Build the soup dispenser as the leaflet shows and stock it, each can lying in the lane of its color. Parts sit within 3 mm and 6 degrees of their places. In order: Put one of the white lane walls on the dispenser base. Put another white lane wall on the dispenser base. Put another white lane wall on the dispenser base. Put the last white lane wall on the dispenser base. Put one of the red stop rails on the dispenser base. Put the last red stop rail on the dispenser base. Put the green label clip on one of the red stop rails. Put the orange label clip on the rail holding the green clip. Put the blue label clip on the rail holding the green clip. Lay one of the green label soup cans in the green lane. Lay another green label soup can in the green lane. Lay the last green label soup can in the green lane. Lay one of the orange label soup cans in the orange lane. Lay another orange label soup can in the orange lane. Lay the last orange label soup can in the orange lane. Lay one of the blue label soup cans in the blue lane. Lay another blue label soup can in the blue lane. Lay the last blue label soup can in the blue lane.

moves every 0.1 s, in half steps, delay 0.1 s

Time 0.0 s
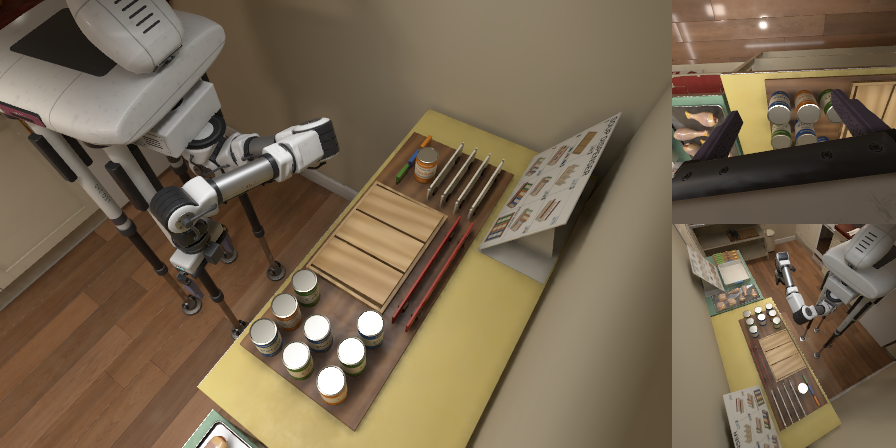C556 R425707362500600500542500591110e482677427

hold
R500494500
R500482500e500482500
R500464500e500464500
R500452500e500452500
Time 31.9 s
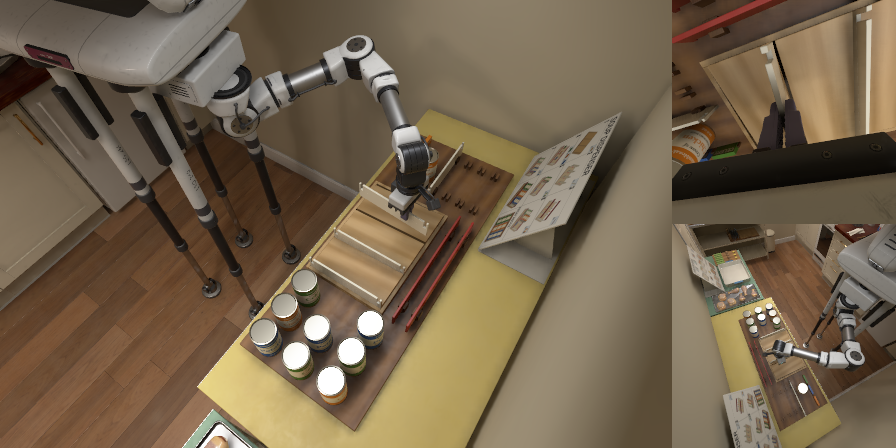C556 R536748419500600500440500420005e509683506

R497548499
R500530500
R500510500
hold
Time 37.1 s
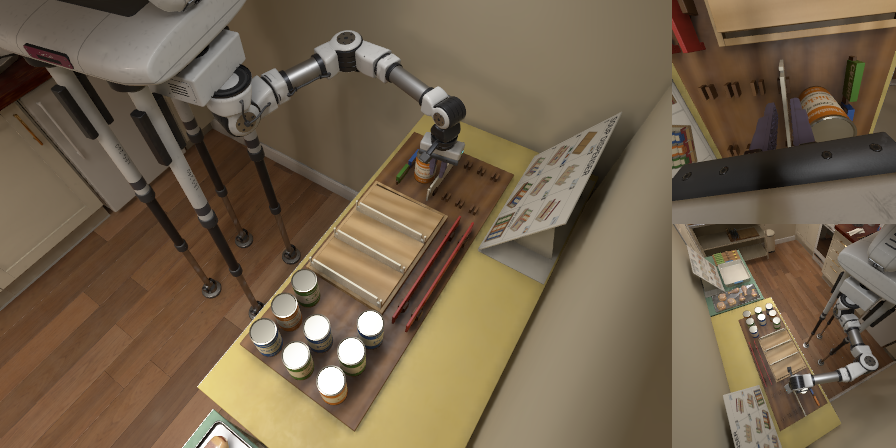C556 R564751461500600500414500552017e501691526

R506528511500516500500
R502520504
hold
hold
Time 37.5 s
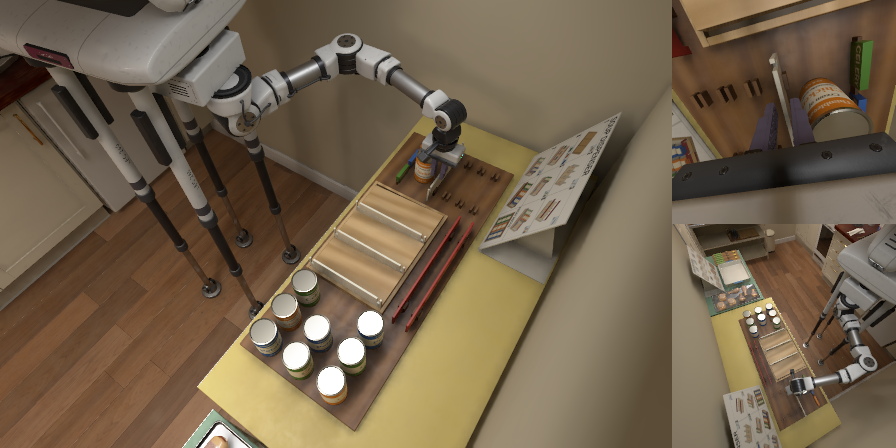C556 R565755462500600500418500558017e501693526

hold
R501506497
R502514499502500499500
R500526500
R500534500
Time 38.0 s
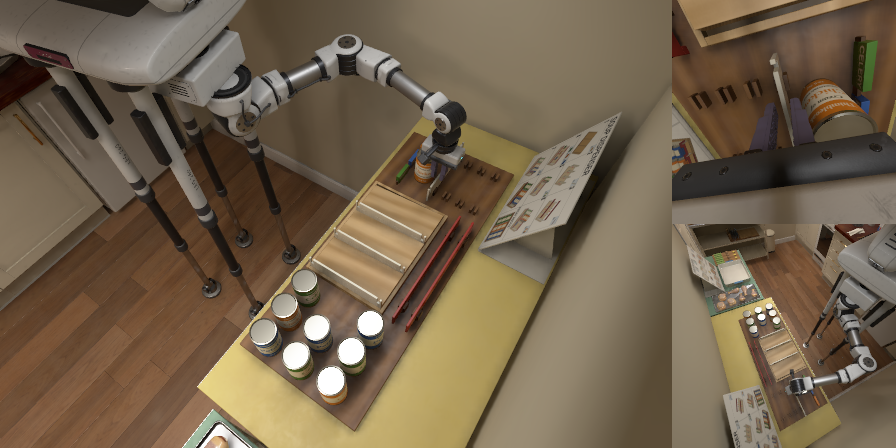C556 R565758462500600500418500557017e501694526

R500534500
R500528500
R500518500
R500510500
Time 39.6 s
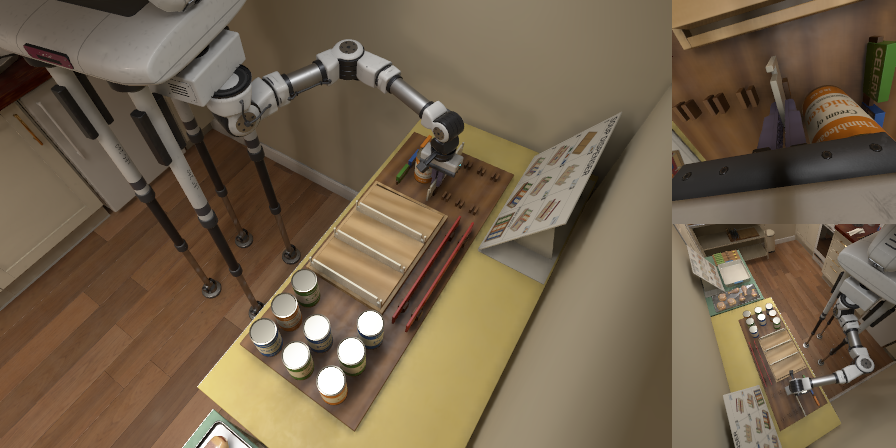C556 R565764462500600500418500557005e501697526

R500428500
R500416500e495464503
R500412500500498500500e496462500
R500418500500494500500e498464496
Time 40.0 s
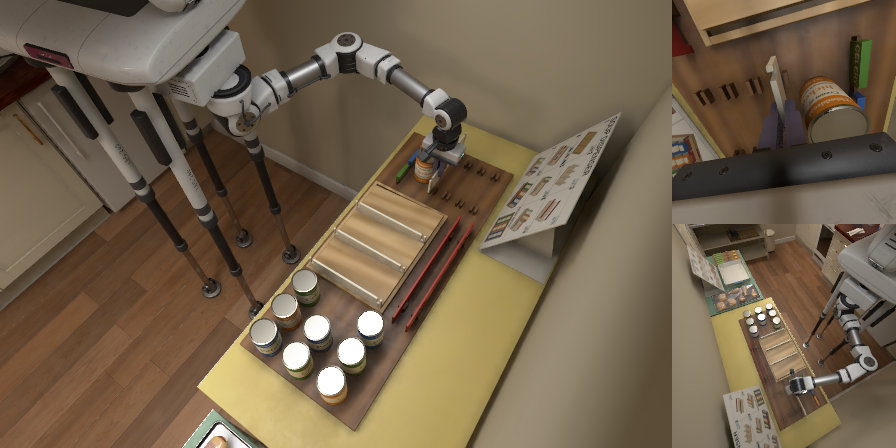C556 R565749462500600500418500557005e500689526

R498440496500480500500
R498462492500468500500
R496478489500462500500
R494480485500462500500
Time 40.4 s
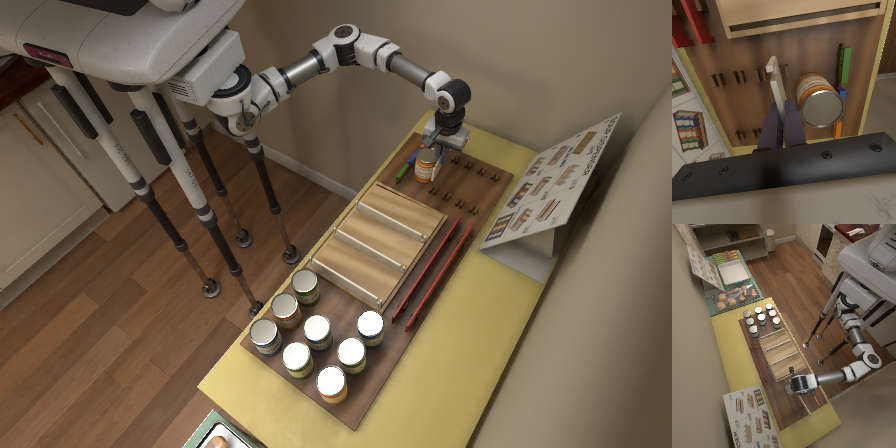C556 R565737461500600500410500543005e500684525

R491484480500462500500
R490488478500460500500
R492490477500460500500
R490492478500462500500
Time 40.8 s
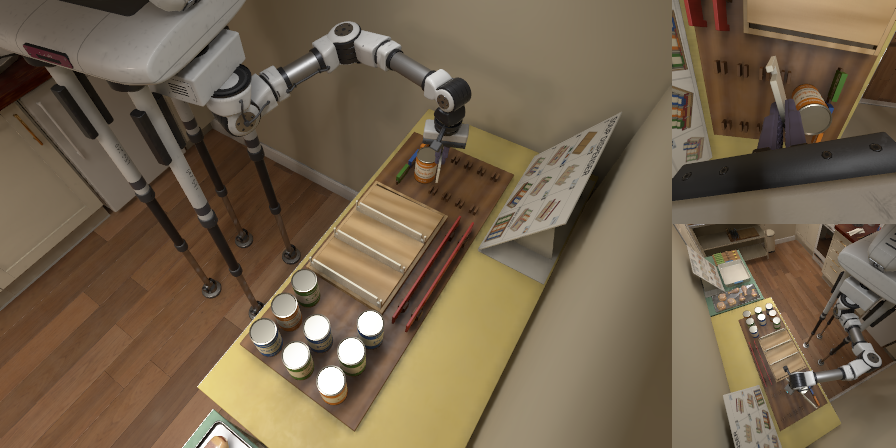C556 R563734457500600500401500516005e501682523

R489494476500462500500
R488496475500462500500
R490496474500462500500
R491498475500462500500
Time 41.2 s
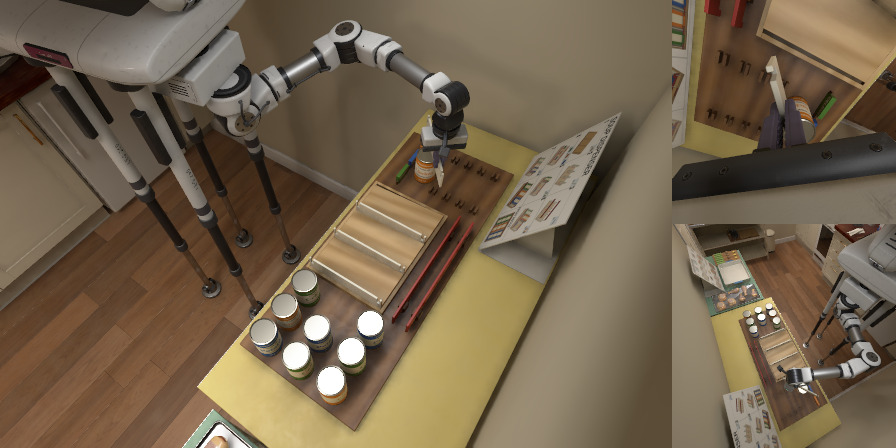C556 R561733452500600500401500488005e502680520

R489500476500460500500
R489502476500460500500
R489504476500462500500
R489506476500462500500
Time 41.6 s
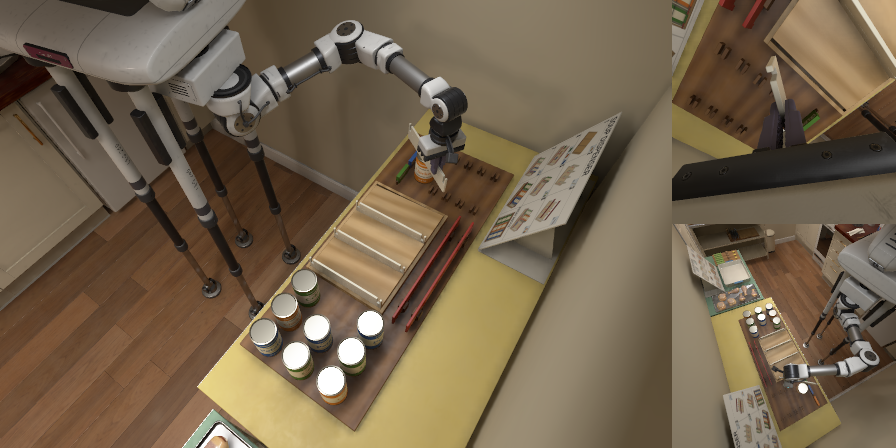C556 R559733447500600500408500460005e503678518

R489510476500462500500
R490512478500460500500
R491514480500460500500
R493516483500462500500
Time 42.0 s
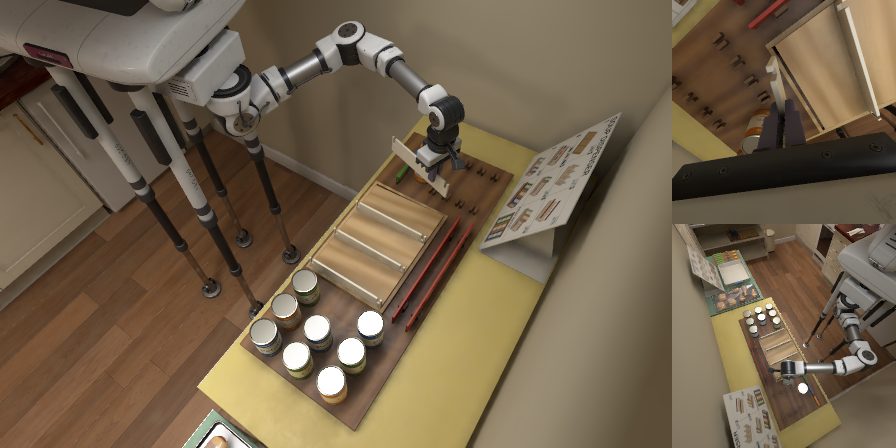C556 R556735442500600500423500436005e504678516

R494520489500464500500
R496528493500468500500
R498550496500480500500
R499572498
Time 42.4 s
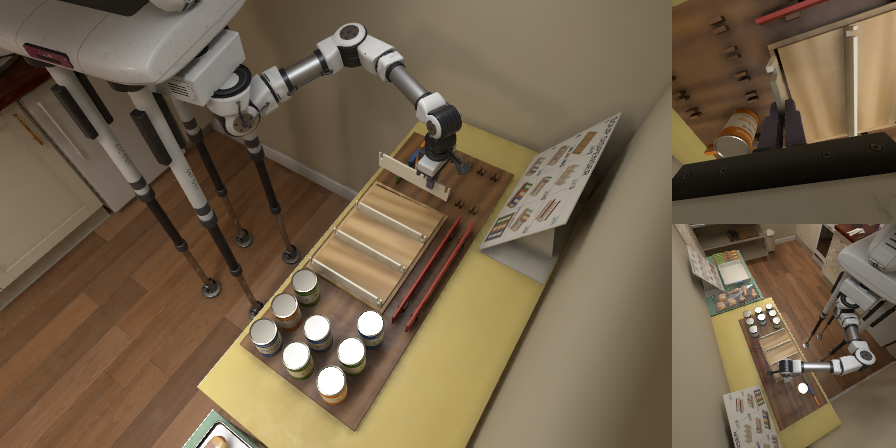C556 R555741440500600500441500419005e505680515

R499572498
R500558500
R498532501
hold
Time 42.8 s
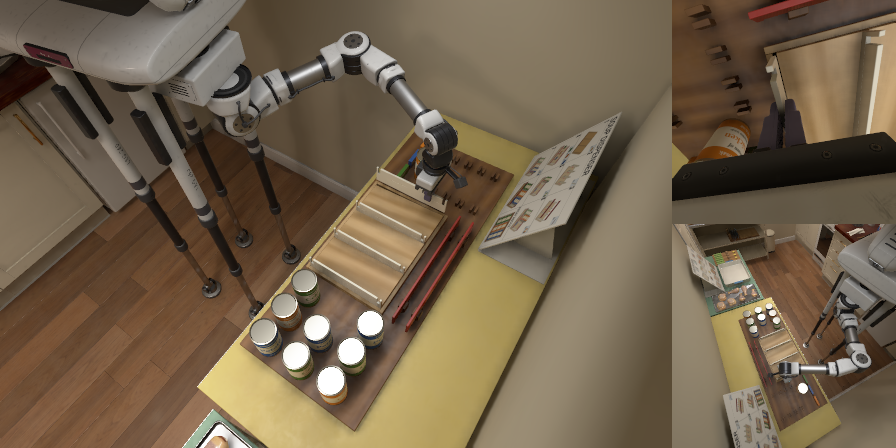C556 R556754440499600501442500418005e506686515

hold
hold
R500502500
R501506502500498500500
R501512502
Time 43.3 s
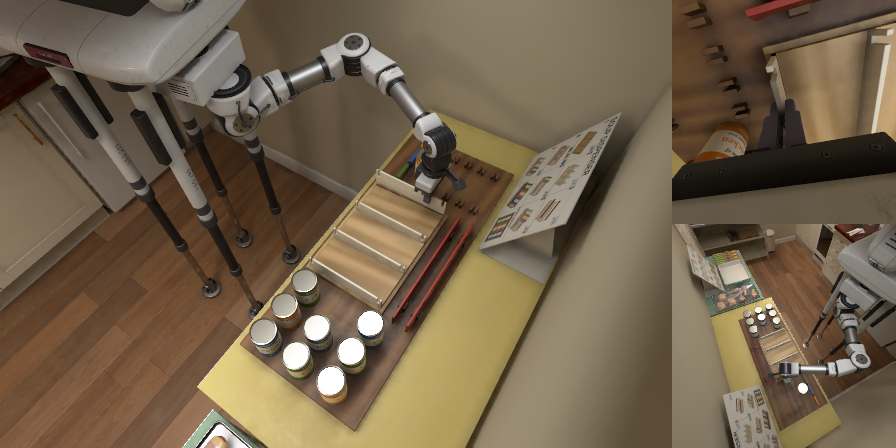C556 R555755440500600500442500418005e506686515

R500516500
R500520500
R500520500
R500520500
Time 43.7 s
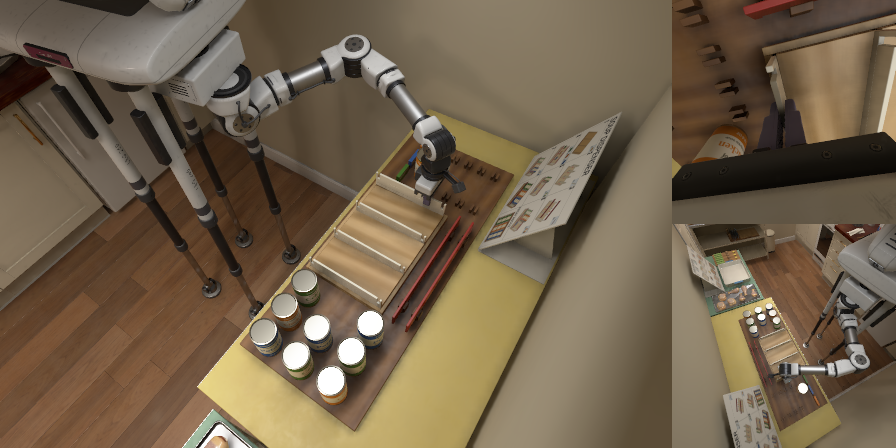C556 R555759440500600501443500418005e506688515

R499518498
R500516500
R500508500
R500504500
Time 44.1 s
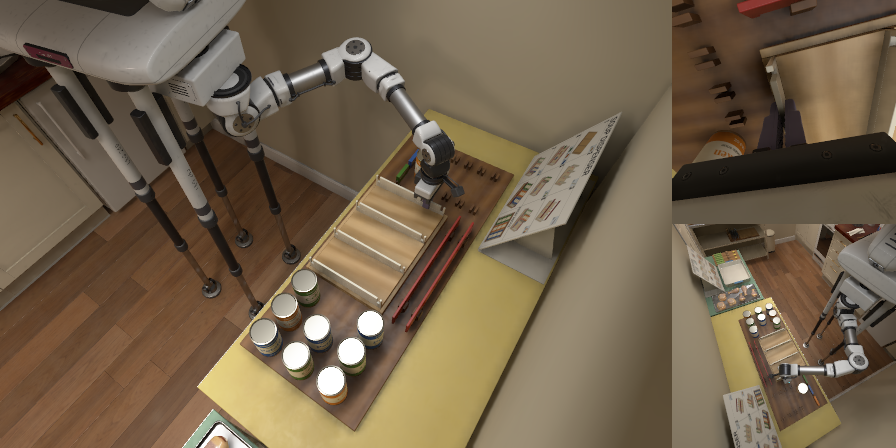C556 R556762440500600501443500418005e507689515

hold
hold
R500502500498500501513
hold
hold
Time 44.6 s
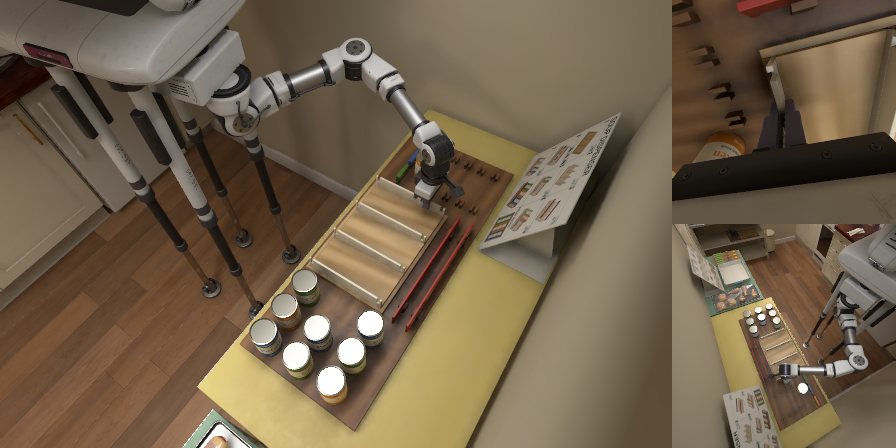C556 R556762440499600500443500418005e507690515

hold
hold
hold
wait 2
R500480500
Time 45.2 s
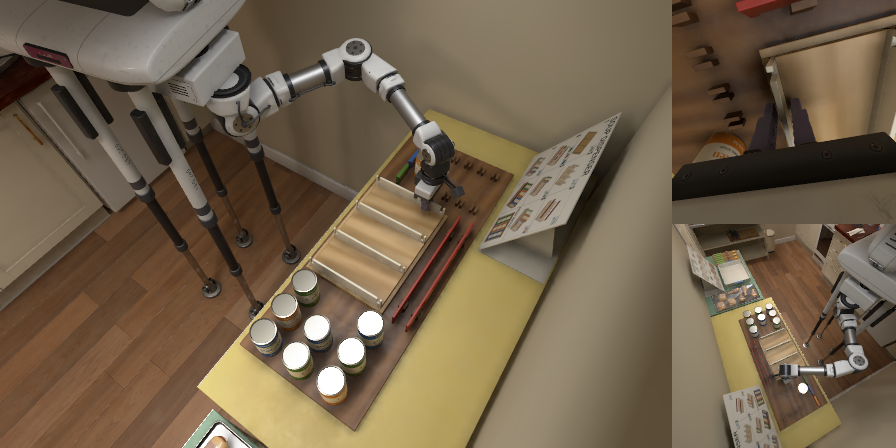C556 R556762440499600500443499418018e507690515

R500458500
R500442500500502500500
R500440496500508500504
R499454482500520500500
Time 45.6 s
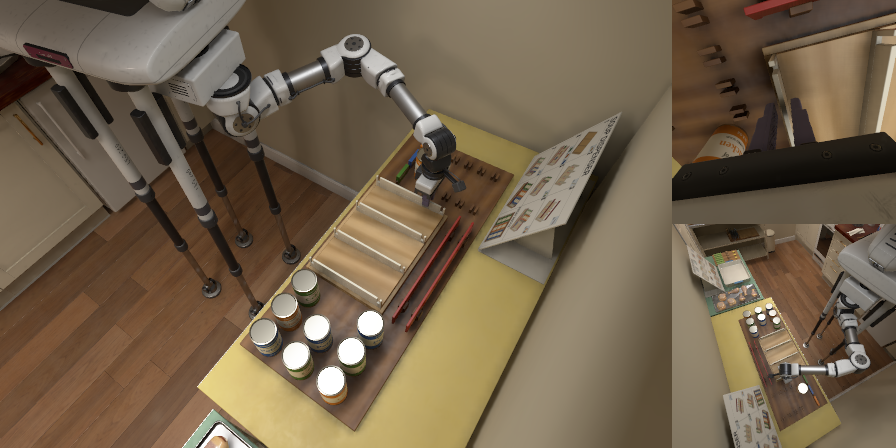C556 R555753440499600500442499419018e506685515

R498474467500530500500
R496490459500536500500
R496496459502538499500
R496498456502538499500
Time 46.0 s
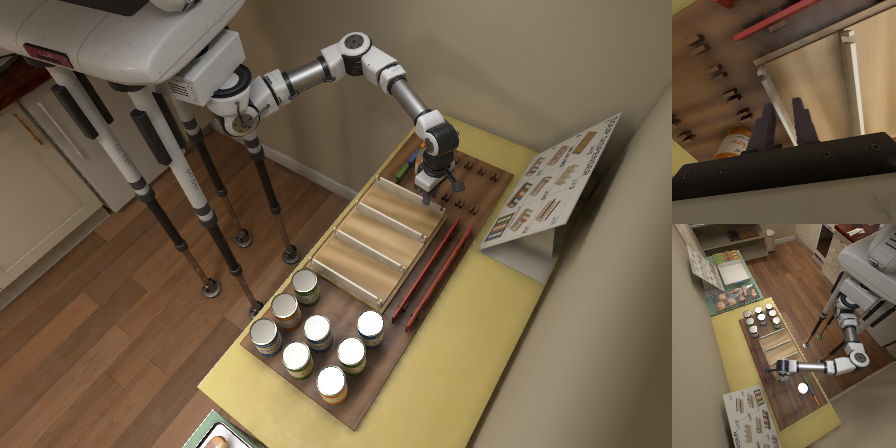C556 R555748433499600500425499433022e508684510

R496498456500538500500
R496500456500538500500
R496500459500538500500
R495502457500538500500
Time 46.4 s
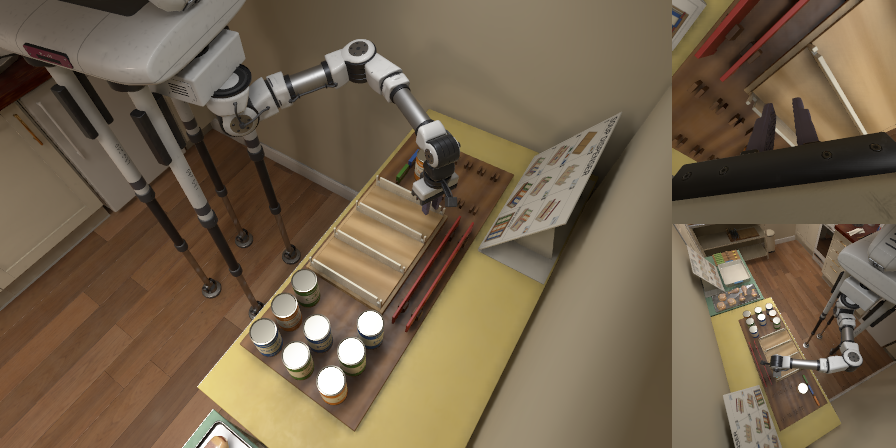C556 R554748424500600501410500456022e510684502

R497502458500538500500
R496504456500538500500
R496504456500536500500
R495504457500536500500
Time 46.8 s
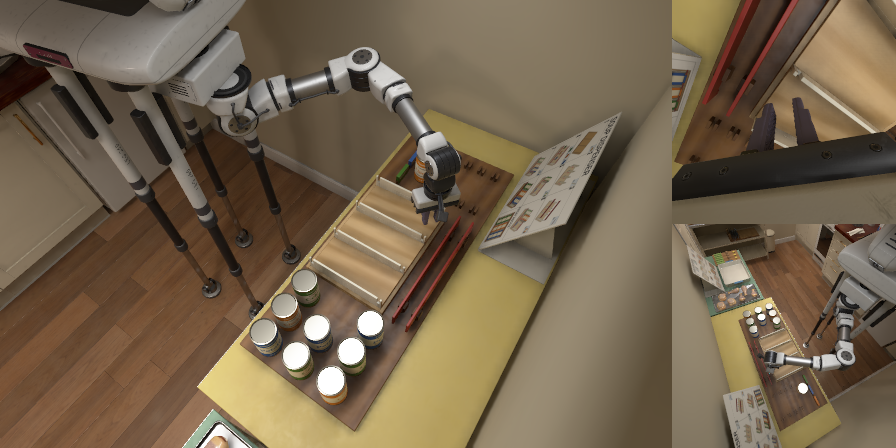C556 R553749415500600501402500483022e512686495

R495504457500538500500
R496506459500538500500
R497506458498538501500
R497508458498538501500
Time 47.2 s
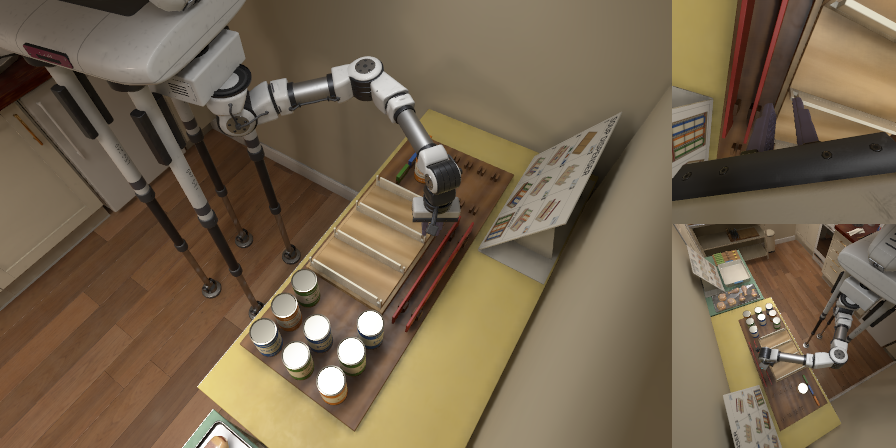C556 R552750406500600501401499510022e514688487

R495508457499538498500
R495510457499538498500
R497510458500538500500
R497514461500536500500
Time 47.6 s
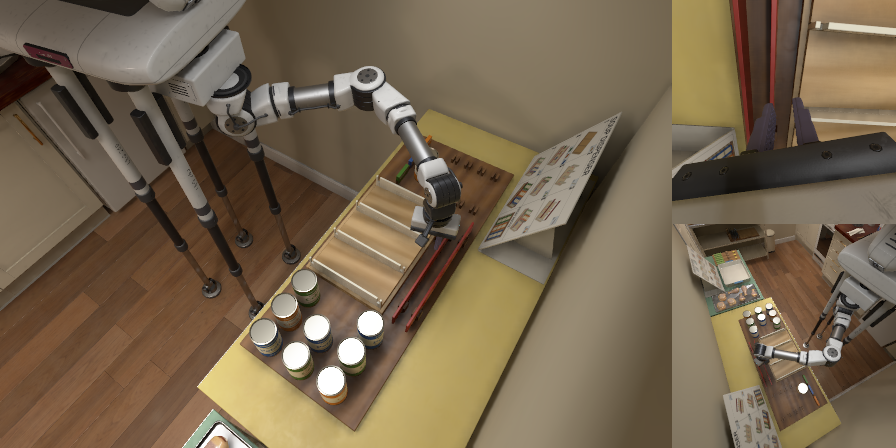C556 R551752397500600500407500537022e515690479

R497518465500534500500
R498524476500526500500
R499528489500514500500
R499520498499506498500
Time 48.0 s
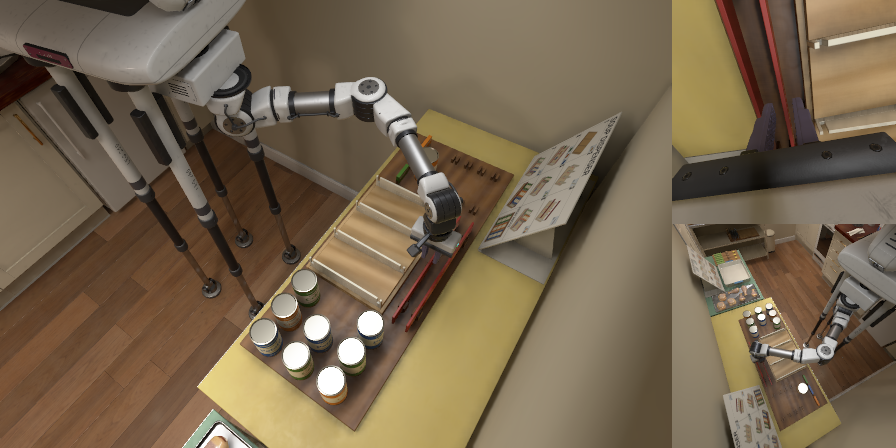C556 R551756391499600500417499556022e515692474

R500508500
hold
hold
R500506500
